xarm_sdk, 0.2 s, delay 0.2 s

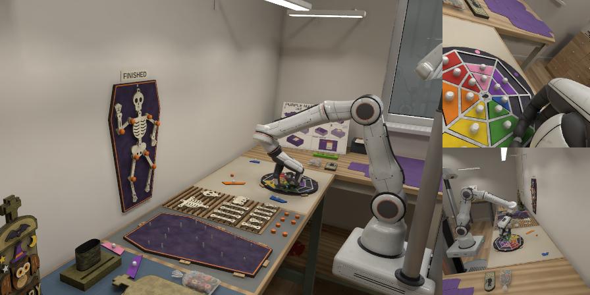R 486 -59 9, 1 0 -100, -73 -68 0, 0, tips 25 52 153, 26 80 155, 9 64 90, -15 61 80, -31 59 73. Base. Camera -105 1407 641, 52 -81 -28, -83 -56 5
arm.set_servo_cartesian([486.0, -59.3, 9.1, -179.7, -0.4, -46.8])
arm.set_gripper_position(0)
arm.move_thumb(24.7, 52.0, 153.2)
arm.move_index(26.3, 80.2, 155.0)
arm.move_middle(9.4, 63.8, 89.7)
arm.move_ring(-14.8, 60.6, 80.0)
arm.move_little(-31.5, 58.9, 73.0)
base.move(0.0, 0.0, 0.0)

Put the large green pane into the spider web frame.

arm.set_servo_cartesian([485.7, -59.3, 8.5, -179.7, -0.2, -46.8])
arm.set_gripper_position(37)
arm.move_thumb(24.6, 47.6, 153.6)
arm.move_index(25.3, 85.8, 154.7)
arm.move_middle(9.4, 63.8, 89.6)
arm.move_ring(-15.1, 61.1, 79.7)
arm.move_little(-30.9, 58.8, 73.0)
base.move(0.0, -0.1, 0.0)
